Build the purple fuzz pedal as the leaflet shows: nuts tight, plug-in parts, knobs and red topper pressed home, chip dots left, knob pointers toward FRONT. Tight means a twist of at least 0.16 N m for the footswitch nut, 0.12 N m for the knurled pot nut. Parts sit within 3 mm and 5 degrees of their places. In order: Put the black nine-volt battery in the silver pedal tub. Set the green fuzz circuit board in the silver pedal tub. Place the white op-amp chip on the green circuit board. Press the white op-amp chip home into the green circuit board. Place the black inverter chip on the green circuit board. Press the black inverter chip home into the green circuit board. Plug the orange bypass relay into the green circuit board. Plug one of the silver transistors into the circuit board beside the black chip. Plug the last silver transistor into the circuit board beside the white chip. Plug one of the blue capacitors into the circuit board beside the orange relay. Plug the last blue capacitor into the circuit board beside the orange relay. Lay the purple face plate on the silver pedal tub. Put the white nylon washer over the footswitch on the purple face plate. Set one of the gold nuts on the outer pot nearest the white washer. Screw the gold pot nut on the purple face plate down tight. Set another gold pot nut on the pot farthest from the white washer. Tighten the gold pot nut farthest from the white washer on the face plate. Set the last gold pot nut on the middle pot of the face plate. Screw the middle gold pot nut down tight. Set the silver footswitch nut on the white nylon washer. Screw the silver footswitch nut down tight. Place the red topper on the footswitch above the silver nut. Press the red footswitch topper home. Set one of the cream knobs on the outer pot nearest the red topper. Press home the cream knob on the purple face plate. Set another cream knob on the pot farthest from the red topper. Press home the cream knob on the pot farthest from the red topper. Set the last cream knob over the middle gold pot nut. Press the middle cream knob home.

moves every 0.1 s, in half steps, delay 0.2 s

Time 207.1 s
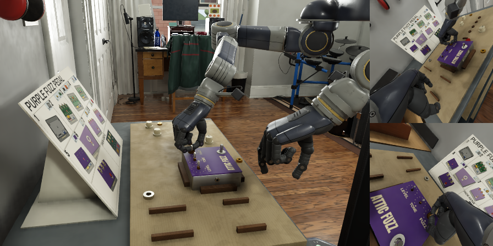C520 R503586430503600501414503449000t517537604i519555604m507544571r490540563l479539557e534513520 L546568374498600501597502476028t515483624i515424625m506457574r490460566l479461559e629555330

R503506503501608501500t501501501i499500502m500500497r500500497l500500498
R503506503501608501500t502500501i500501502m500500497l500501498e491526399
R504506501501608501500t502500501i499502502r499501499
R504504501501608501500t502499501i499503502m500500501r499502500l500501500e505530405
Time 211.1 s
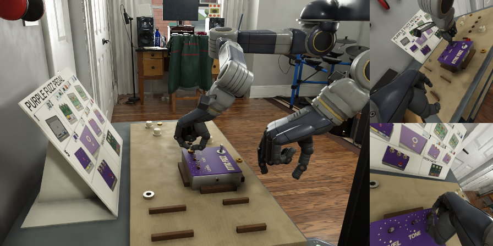C520 R504585430503600499410503544001t518535606i518559608m507543571r490540563l479539557e530517493 L546568374498600501597502476028t515483624i515424625m506457574r490460566l479461559e629555330

R500498500500396500500l500500501
R500498500500396500500e522488582
R500498500499406501500
R500498500497422500500e515492544 Le497502500
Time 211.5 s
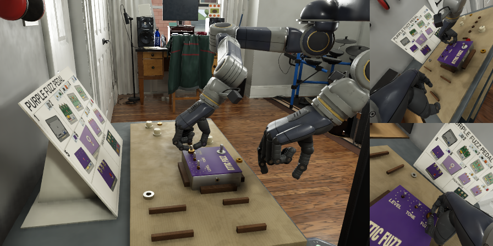C520 R504585430503600502406504466002t518534607i518560608m506543574r490540566l479539560e531514513 L546568374498600501597502476028t515483624i515424625m506457574r490460566l479461559e630555330

R500500500499432499500
R497498500499434501500
R497500500499434501500
R500504500500434500500
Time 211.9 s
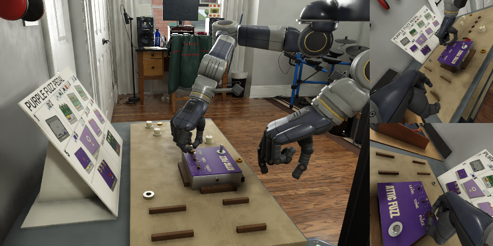C520 R504585429502600503441504419002t518534607i518560608m506543574r490540566l479539560e535512523 L546568374498600501597502476028t515483624i515424625m506457574r490460566l479461559e629555330

R503504500500440500500
R503502500499464501500
hold
R504500501500498500500i500499500
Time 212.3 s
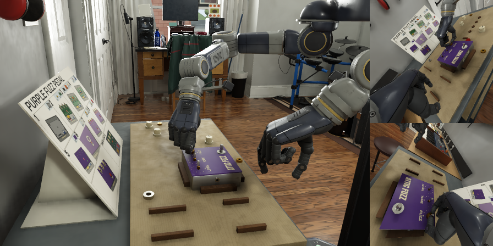C520 R503585429501600503481503402002t518535607i518560608m506543574r490540566l479539560e536521524 L546568374498600501597502476028t515483624i515424625m506457574r490460566l479461559e629555330

hold
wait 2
R501500501500504500500
R500504503500528500500
R501508504501552501500e501480507
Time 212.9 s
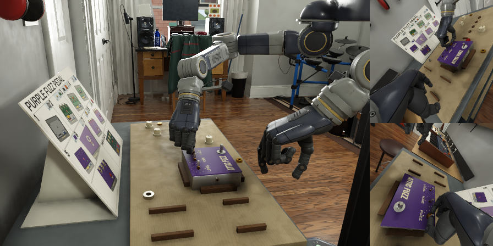C520 R503585429500600502484502401002t518535606i518559608m506543574r490540566l479539560e536522524 L546568374498600501597502476028t515483624i515424625m506457574r490460566l479461559e629555330

R501510504501562501500i500500501
R501510504501566499500
R503510506501568499500
R503510506500568500500
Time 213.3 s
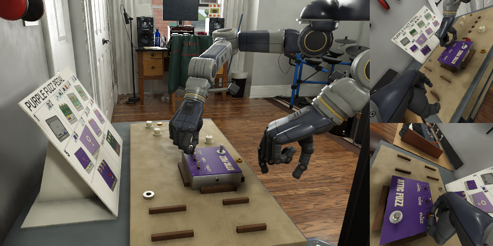C520 R503586429501600502453502412001t517535606i519559607m506543574r490540566l479539560e536518525 L546568374498600501597502476028t515483624i515424625m506457574r490460566l479461559e629555330

R503510506500576500500i499501502e486510460
R503510506500590500500i499501503e481514438 L501498501
R503510506503602500500t502499502e478520421
R504510504503606500500e481524406
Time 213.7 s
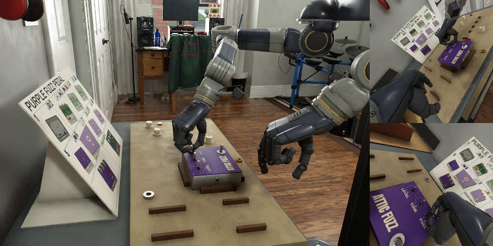C520 R503586429502600501415503447001t517535605i519558606m506543574r490540566l479539560e534517520 L546568374498600501597502476028t515483624i515424625m506457574r490460566l479461559e629555330

R504510504500608500500i499502503e487524404
R506510503500610500500e496532401
R506510503501610499500i499503503e503534405
R507506501501608499500e508530408
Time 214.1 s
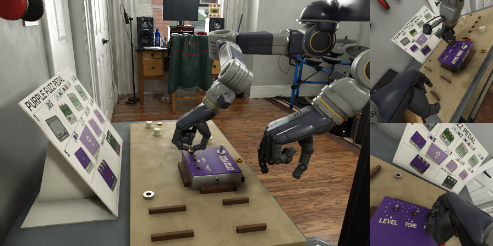C520 R503586430502600499402502522001t517535606i519558607m506543574r490540566l479539560e530520502 L546568374498600501597502476028t515483624i515424625m506457574r490460566l479461559e629555329

R507502501501566499500e508526442
R504496501501482499500t502499502i499503503
R501494504501418499500i499503503
R500496506500396500500t499500500e495476586
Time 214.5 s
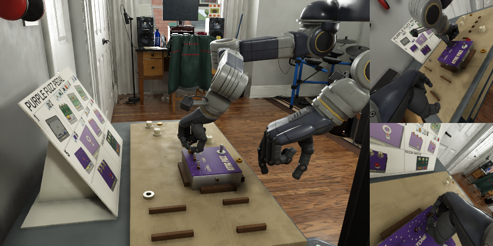C520 R504585429501600498439502579001t518535607i518559608m506543574r490540566l479539560e531526485 L546568374498600501597502476028t515483624i515424625m506457574r490460566l479461559e629556330

R500498503500392500500t499501499i500501500
R500498500500392500500i501498498e509478598
R500498500499394499500t499500499
R500498500499396499500i500498498e520484587
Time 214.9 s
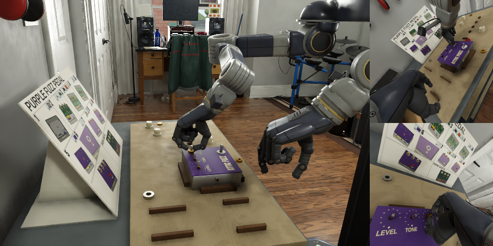C520 R504585430503600500402503521003t518534607i518561611m506543574r490540566l479539560e530522502 L546568374498600501597502475028t515483624i515424625m506457574r490460566l479461559e629556329

R500498500497402500500
R500498500497416500500
R499498501499426499500e512494533
R497498500497430500500
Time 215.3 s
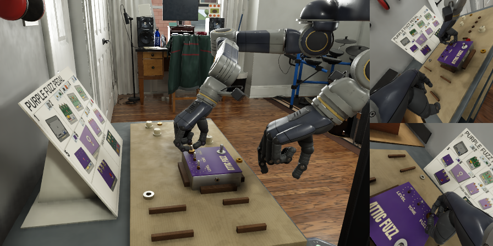C520 R504585430503600503416504446002t517534606i518559608m506543574r490540566l479539560e534519520 L546568374498600501597502476028t515483624i515424625m506457574r490460566l479461559e629555330

R499500499499430501500
R501504499499430501500
R501504501499446501500
R503506503500496500500e499494499
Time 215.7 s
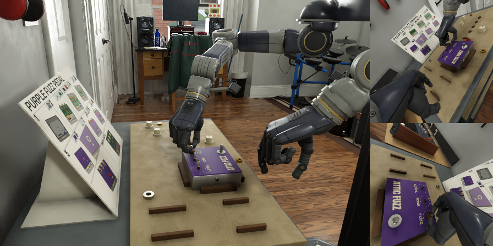C520 R503585429501600503456503410002t517534606i518559608m506543574r490540566l479539560e536520525 L546568374498600501597502476028t515483624i515424625m506457574r490460566l479461559e629555330

R503508503501542499500e493448496
R503510503500560500500e494444494
R504510504501566501500e493466487
R504508504500568500500e490488479
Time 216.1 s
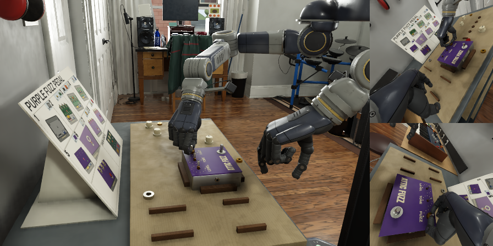C520 R503586429501600503463503407002t517535605i518560608m506543574r490540566l479539560e536519525 L546568374498600501597502476028t515483624i515424625m506457574r490460566l479461559e629555330

R504508501500568500500t502499503e488500470
R504508501500576500500e484506457
R506508503500588500500e484516440
R504508501501598501500t503498504e480520425
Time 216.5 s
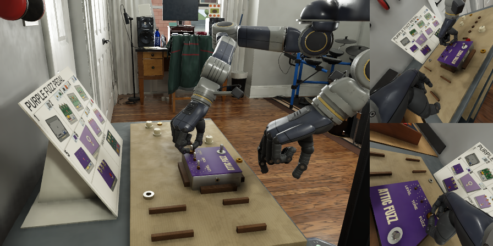C520 R503586430502600502423503436001t516535605i518560608m506543574r490540566l479539560e534514521 L546568374498600501597502476028t515483624i515424625m506457574r490460566l479461559e629555330

R504508501501604501500e481524409
R503508500501608501500i500498500e487530401
R504508499501610501500t503498504e494530400
R504508499501608501500t503498504e501528401
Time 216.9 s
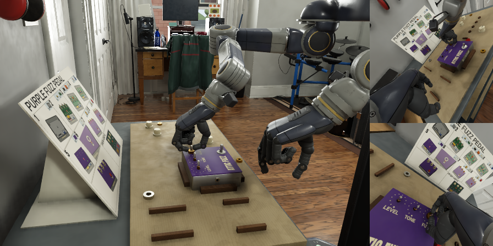C520 R504586430503600500400503502001t517536605i518560608m506543574r490540566l479539560e530517507 L546568374498600501597502476028t515483624i515424625m506457574r490460566l479461559e629556330

R504506499501608501500i500498499e508530408
R503502500501568501500t504497504
R500496500501484501500
R499492501500418500500
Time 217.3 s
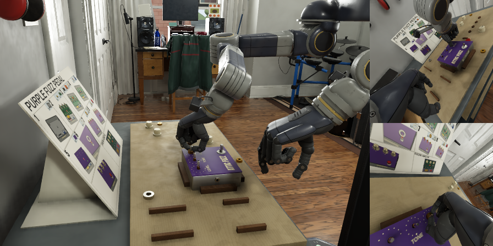C520 R504586430502600498433503574001t517536606i518560608m506543574r490540566l479539560e530522487 L546568374498600501597502476028t515483624i515424625m506457574r490460566l479461559e629555330

R499494501499394501500
R499496501499392501500t501498501i500501500
R500498500500394500500t499499500i500501500e509480598
R500498500500394500500t498500499
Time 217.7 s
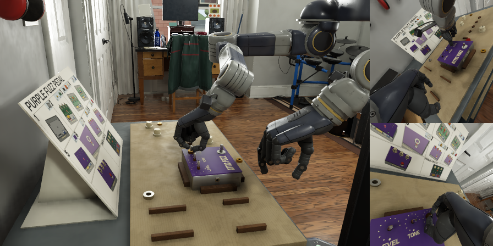C520 R504585430503600499409503541002t520534609i518558608m506543574r490540566l479539560e530520497 L546568374498600501597502476028t515483624i515424625m506457574r490460566l479461559e629555330

R500498500499394501500t498502498e520484589
R501500501499402501500t498502498
R500498503499416501500e516488548
R499496501497426500500
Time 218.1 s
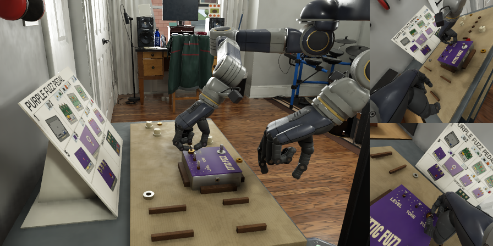C520 R504585430503600502407504462003t519533608i518559608m506543574r490540566l479539560e532517516 L546568374498600501597502476028t515483624i515424625m506457574r490460566l479461559e629556330

R500498500497430500500
R499500499499432501500
R500502500500432500500
R501504501500442500500
